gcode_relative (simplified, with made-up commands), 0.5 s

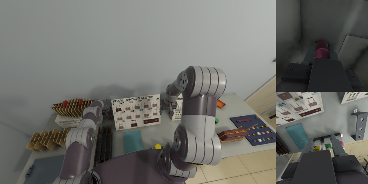R 348 -299 301, 0 0 -100, -17 -99 0, 54. L 584 135 26, -1 0 -100, -10 -100 0, 39. Base. Camera 21 -20 915, 67 -17 -73, -24 -97 0

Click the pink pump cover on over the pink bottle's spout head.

T2 G91 G1 X0.7 Y5.2 Z90.4 A0.0 B0.0 C0.0 S36.4
